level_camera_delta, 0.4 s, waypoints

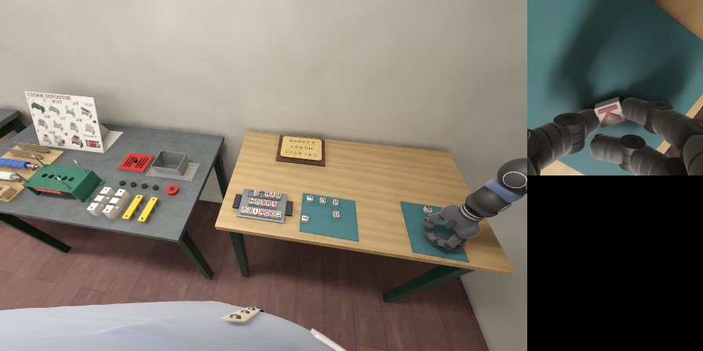R 639 769 332, 1 100 -1, 34 -1 -94, 5, tips 0 -26 177, 15 15 177, -15 -11 160. Base. Camera 796, 0 77 64, 100 1 0

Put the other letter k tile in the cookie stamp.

R480460510500500500495t500503499i500497499m500500500 B500501500
